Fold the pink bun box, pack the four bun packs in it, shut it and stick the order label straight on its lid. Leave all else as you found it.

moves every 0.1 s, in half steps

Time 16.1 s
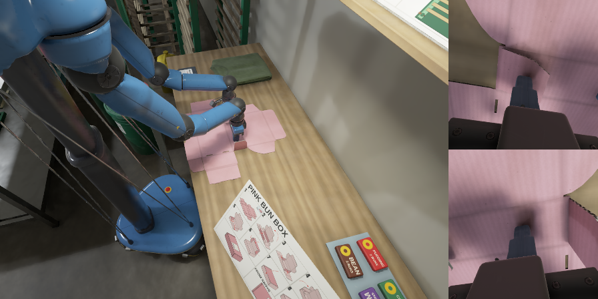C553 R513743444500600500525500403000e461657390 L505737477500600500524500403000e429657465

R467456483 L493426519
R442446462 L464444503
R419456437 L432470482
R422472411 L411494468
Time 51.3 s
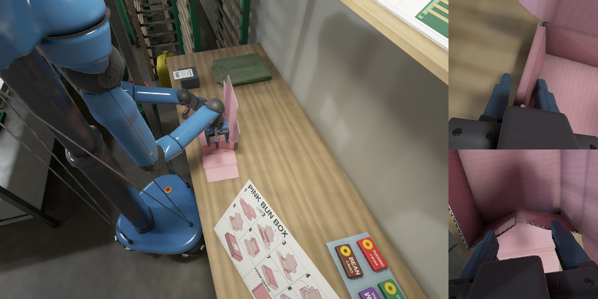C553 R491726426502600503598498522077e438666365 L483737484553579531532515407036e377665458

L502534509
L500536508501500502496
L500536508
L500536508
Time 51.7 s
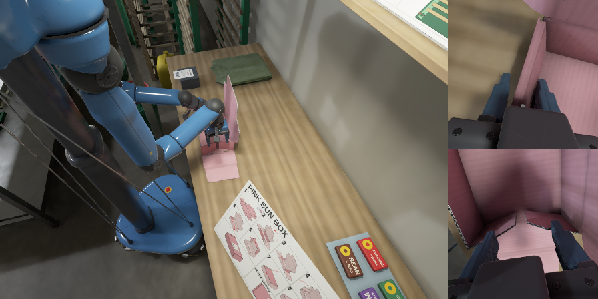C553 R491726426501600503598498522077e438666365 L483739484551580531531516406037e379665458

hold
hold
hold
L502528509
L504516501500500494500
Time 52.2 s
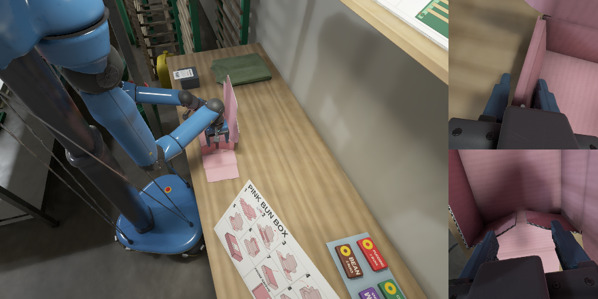C553 R491726426501600503598498522077e438666365 L483739484551581531531516406037e379665458

L506500493494504492500
L506488487490508491500
L506480485489510493507
L503486488495506497500
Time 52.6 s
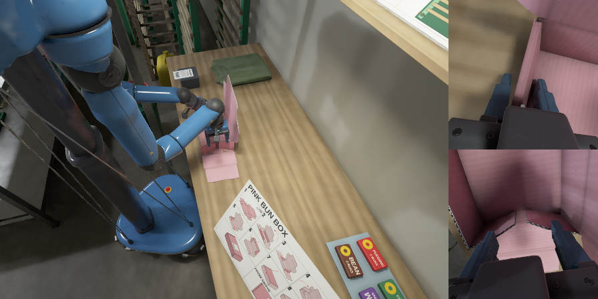C553 R491726426501600502598498522077e437666365 L483737482555581522527508404034e376665457

L503494495
hold
hold
L504500499500500500500
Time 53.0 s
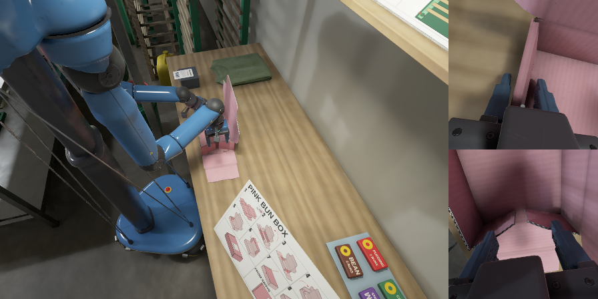C553 R491726426502600503597498522077e437666365 L483736482556580521526508404035e376665457

hold
hold
L506500502498504499490
L507502504494506498500
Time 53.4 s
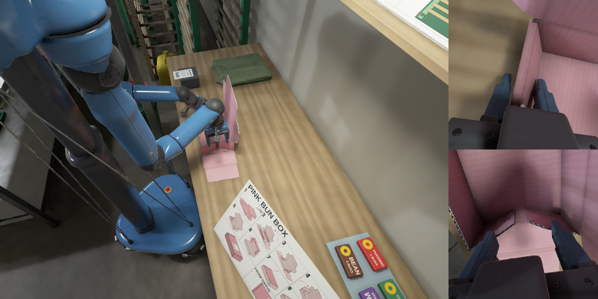C553 R491726426502600503597498522077e437666365 L483736482556580519524506403034e376665457

L509502506494508498500
L511502507496508499500
L507502504496504499494
hold
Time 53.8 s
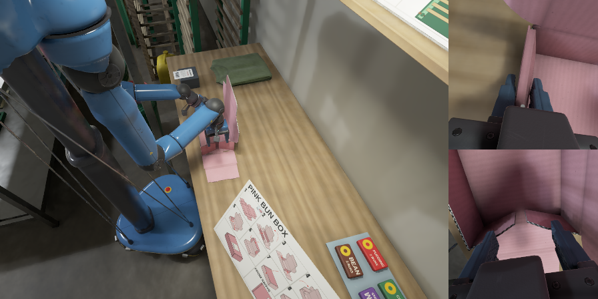C553 R491726426502600503597498522077e437666365 L484736482558580513519502402023e377665456

hold
L503500503501500502490
L503500503501500502490
L503504503502498501491
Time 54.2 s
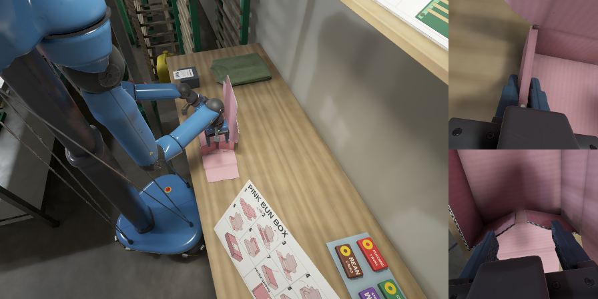C553 R491726426502600503597498522077e437666365 L484736483558581512519501402017e377665456

L503506503504498501491
L504508501504498501492
L504508501504500501492
L504510501
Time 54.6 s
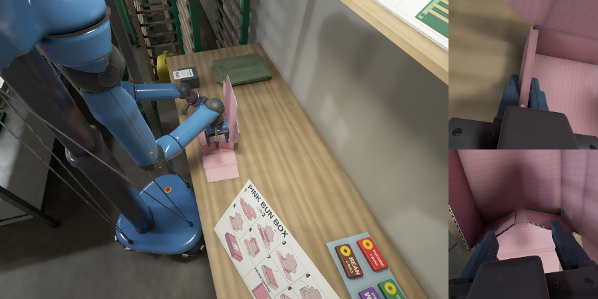C553 R491726426502600503597498522077e438666365 L484736483558580512519501402015e377665456

hold
L502512501
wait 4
L502510499504498501513
L501508498
L501506498
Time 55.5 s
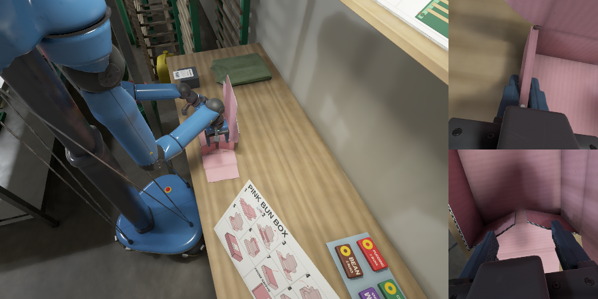C553 R491726426502600503597498522077e437666365 L484737483558581512519501402022e377665456

L498506499508500502500
L499502504517500505500
L500504506525500507500
L503502505520500503500
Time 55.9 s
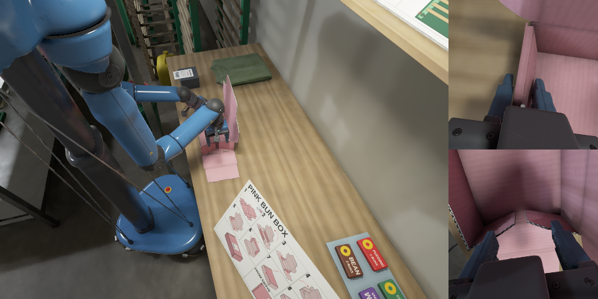C553 R491726426502600503597498522077e437666365 L484737483556580522518514403029e377665457

R498524491497500503500
hold
L501504502501498502490
L501504502501498502490
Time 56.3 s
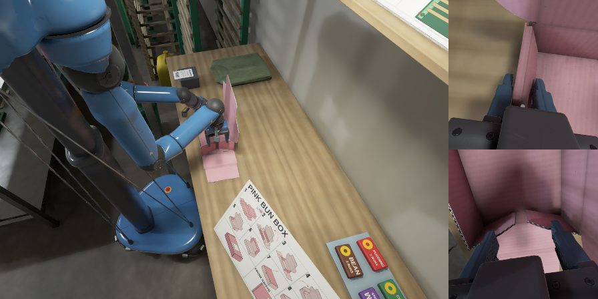C553 R491726426501600503597498522077e437666365 L484737483556580524519516403030e377665457

L501504502500500500490
hold
L501504502502498501490
L502504501504498501490
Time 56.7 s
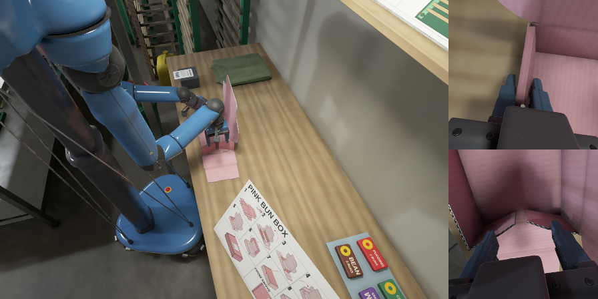C553 R491726426501600503597498522077e437666365 L484737483556580523518515403023e377665457

L502504501504498501490
L502504501502500501490
hold
L502504499501498502490
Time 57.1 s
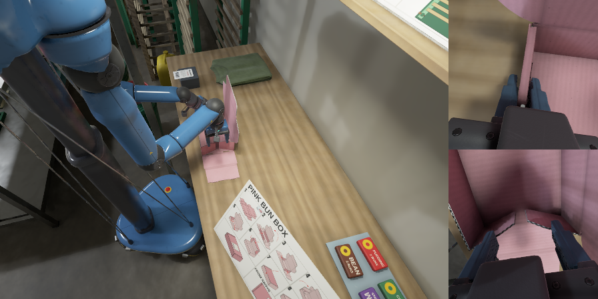C553 R491726426501600503597498522077e437666365 L484737484556579523518515403018e377665457

L502504499501498502491
L503504497496498501491
L503504497490498499500
L503504497490498499492
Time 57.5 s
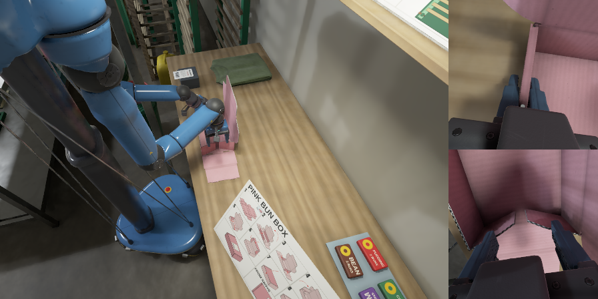C553 R491726426501600503597498522077e437666365 L484737483557580517518508402015e377665456

L503504495488498499492
L503504495486498496492
L505502497488500497493
hold
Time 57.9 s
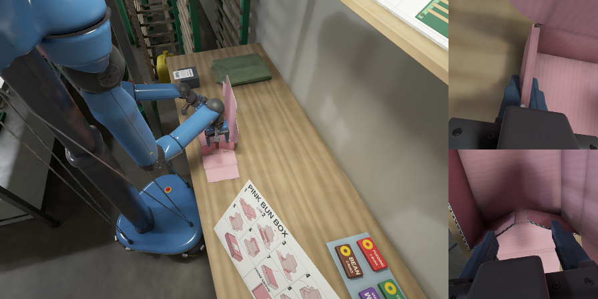C553 R491726426501600503597498522077e437666365 L484737483558581511519499402013e377665456

L505504497496500499500
hold
hold
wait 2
L502504499506500502500
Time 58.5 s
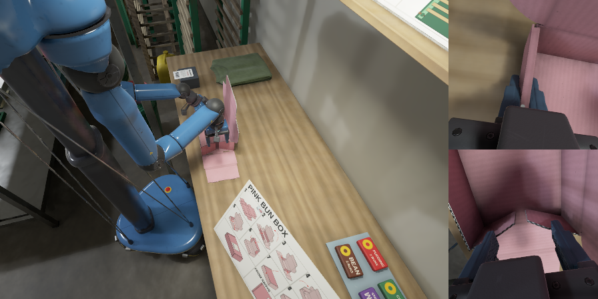C553 R491726426501600503597498522077e438666365 L484737483558581510519499402013e377665455

L502504501514498504500
L501506502520498503500
L503508503522498504500
L504508501515498504493
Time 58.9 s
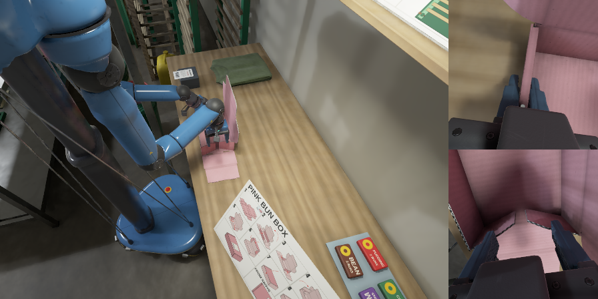C553 R491726426501600503597498522077e438666365 L484737483557580519519510402016e377665456

L502508499508498502492
L502508499506498502492
L502508499506498502492
hold
hold
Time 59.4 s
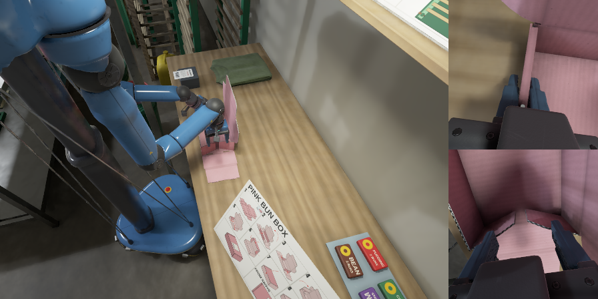C553 R491726426501600503597498522077e438666365 L484737483557580520518511402016e377665457

L502508499506498502518
hold
L506500502
hold
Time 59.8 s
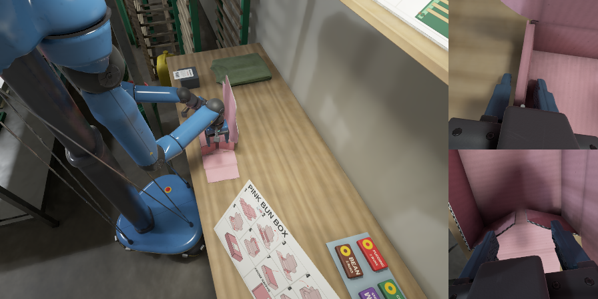C553 R491726426501600503597498522077e438666365 L484738483556580521519513403034e377665457

L503500505502492501500
L504502507504480501500
L506506510506480500500
L503514511504488499500
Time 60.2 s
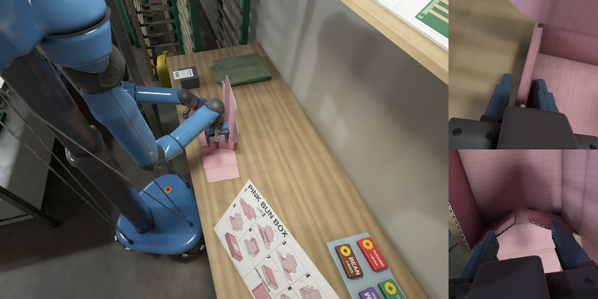C553 R491726426501600503597498522077e438666365 L484738484554579530529516406034e378665458

L501522511502494501500
L502530509
L502532507
L502532507
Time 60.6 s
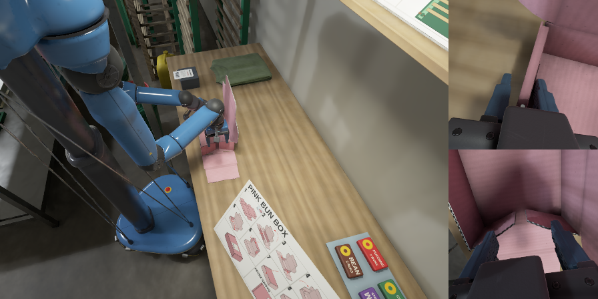C553 R491726426501600504597498522076e438666365 L484739485552579532531517407034e380665458

hold
hold
hold
hold
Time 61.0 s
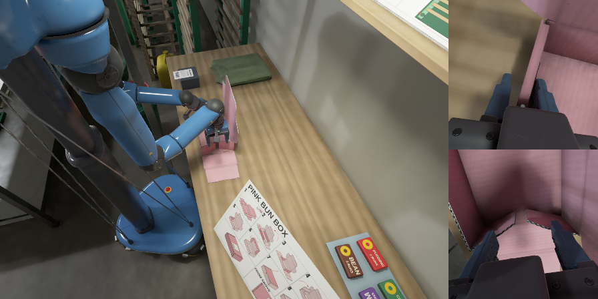C553 R491726426501600503597498522076e438666365 L483739485550580532531517407034e380665458

L505518503500502494500
L507504498496506493500
L505492495492508492500
L506482493488510491500
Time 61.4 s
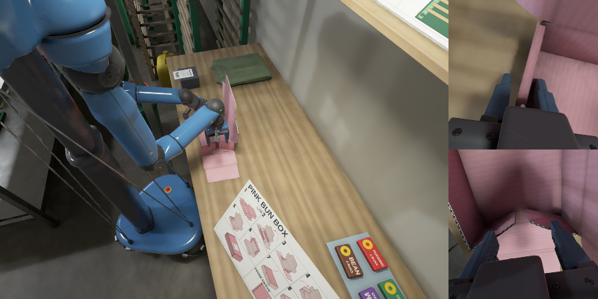C553 R491726426501600503598498522076e437666365 L484738484552581527528513405034e378665458

L506482493489510493500
L505490497
hold
L502502499501500498500
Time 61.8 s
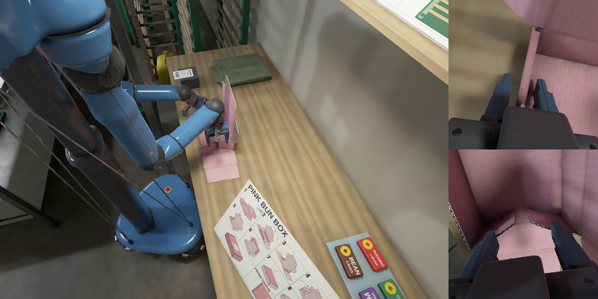C553 R491726426501600503597498522076e438666365 L484736483556581520524508403034e377665457

L502502499
hold
R497508495496502501500 L504476501498500499500
R497484497493504502500 L502430499496502501500
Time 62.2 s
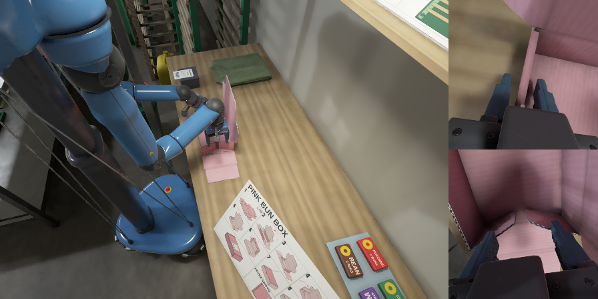C553 R491726426501600502598499521078e438666365 L484734483556580520524507403034e376665456

R500472484495522503460 L500420485488506507466
R506480452498554499460 L497446466477508517500
R511496428498576499460 L495478449466510528500
R514502423500580500460 L496498437460514535500
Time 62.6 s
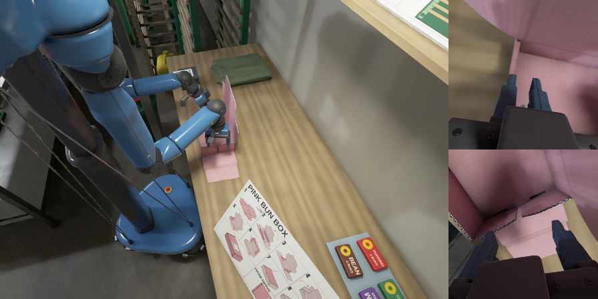C553 R492722419500600500600500493079e435666362 L484722478549587507520497402020e378665457

R516506424500580500460 L496514435459516537500
R516514425498578499460 L499528440462514533500
R517526422498580499460 L501548449473510524500
R518542416498582499461 L502572459487504511500
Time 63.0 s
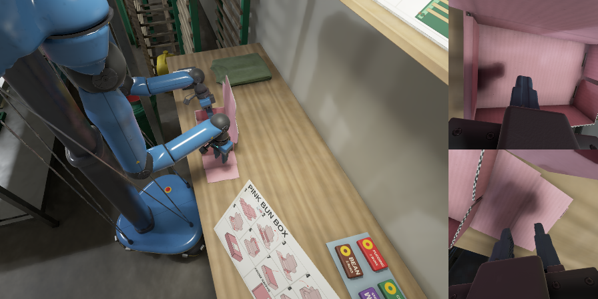C553 R496725399499600500572500430025e428666357 L483728463524594476514472405000e391666459

R517552411499582498500 L501576471495502505500
R515558411499582498500 L500560484498500501500
R512546433500562500500 L500542492
R506522469500528500500 L501532498
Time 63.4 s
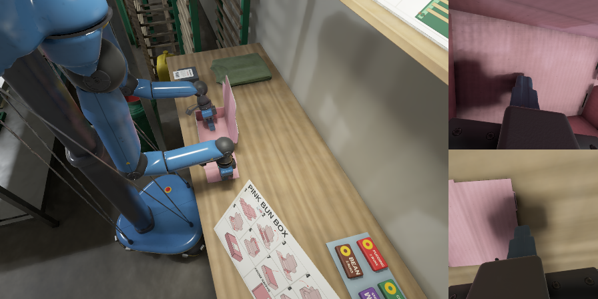C553 R499736383499600500526500403000e424666358 L483740459522594473514470406000e395666460

L502522501
L499516502
hold
hold
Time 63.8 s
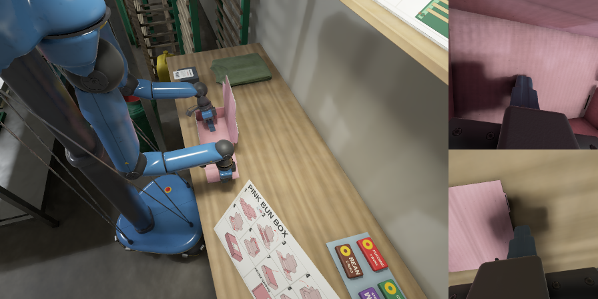C553 R499737381500600500519500402000e424665358 L484742459523594473514470406000e395666460

hold
hold
hold
R504500501
hold
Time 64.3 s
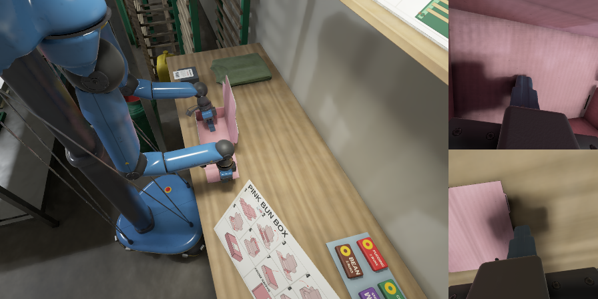C553 R499737381500600500520500402000e424665358 L484742459522594473514470406000e395666460

hold
hold
R501512504
R500524506
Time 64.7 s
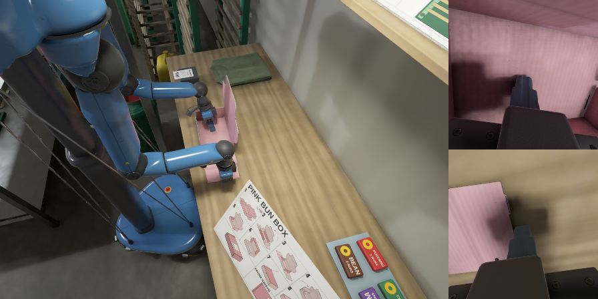C553 R499739381500600500520500402000e424666358 L484742459522594473514469406000e395666460

R501530504500502500500
R501530502
R501522502
R501510502
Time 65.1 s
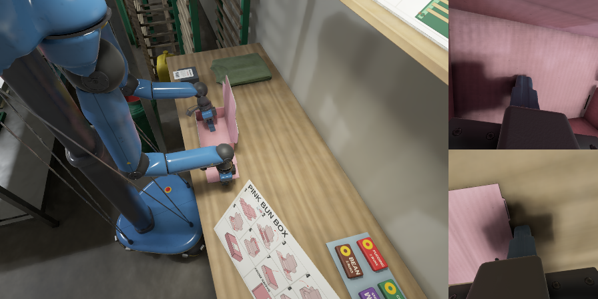C553 R499743381500600500519500402000e425666358 L484742459522594473514470406000e395666460

R501506504
R500506506
R501506513
R499506518
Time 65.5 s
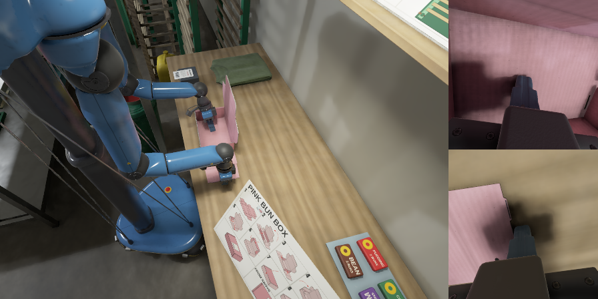C553 R499743382500600499519499402000e426666358 L484742459523594473514470406000e395666460

R499506518
R498506516
R499504512
R499500512
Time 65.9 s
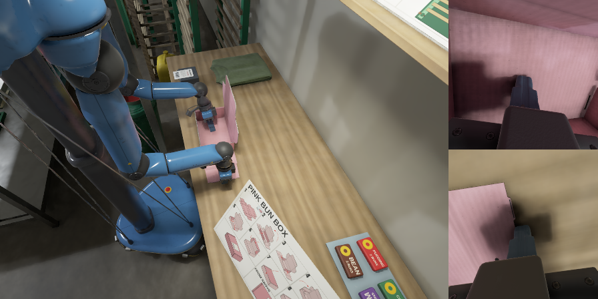C553 R498743383500600499519499402000e426666358 L484742459522594474514470406000e395666460

R498492514504498501500
R500484515508498502500
R500480515523500506500
R498480516541500509500
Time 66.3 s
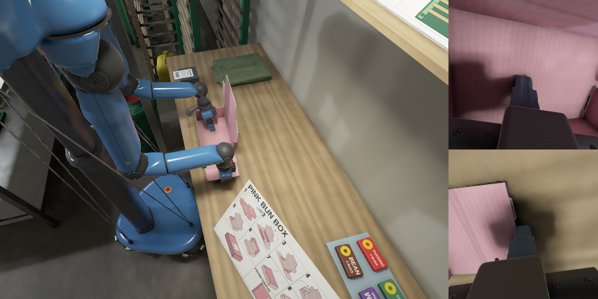C553 R498740384498599510519510402000e425666358 L484742459522594474514470406000e395666460

R497482518551500509500
R496484522551500509500
R497484528543498509500 L501516498
R495482536533498507500
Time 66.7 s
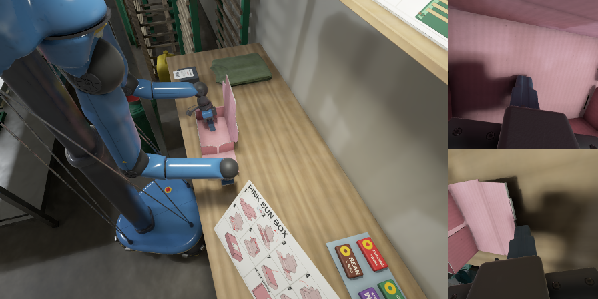C553 R498735387492590542517543411000e425666360 L484742459522594474514471405000e395666460

R491480543519498505500
R491480543
R494480538500500500500
R496482530498500499515
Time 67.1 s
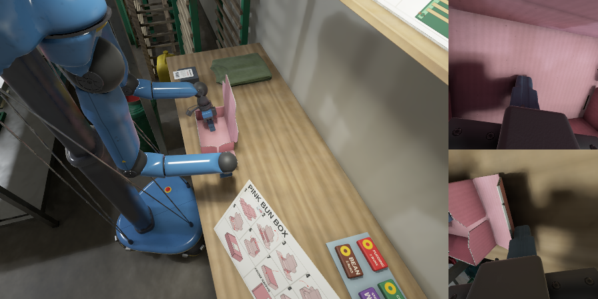C553 R496731396491588546517547413000e424665360 L484742459522594473514470406000e395666460

R496482522
R498482516499500502535
R498480516504500501500
R497478520508498502535
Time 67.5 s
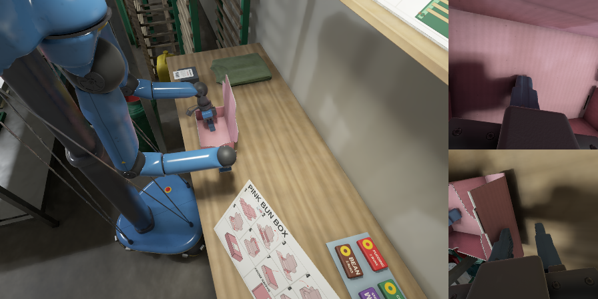C553 R495726399491588547517548414041e423665359 L484742459522594474514470406000e395666460

R498482524512498503500
R496486530514500504518
R494490538514500504500
R493498544514500504500
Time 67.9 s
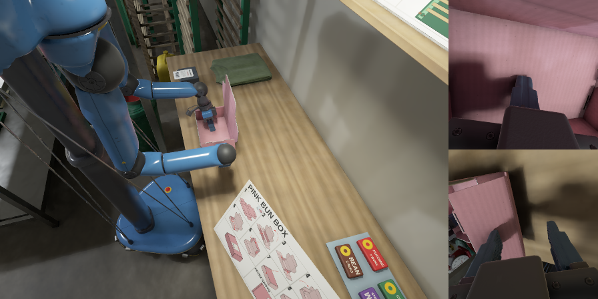C553 R494723406489582556516557419066e423665359 L484742459522594474514470406000e395666460

R495512536515500504500
R497522526515500504500
R498528514512500503500
R500530508508498502488
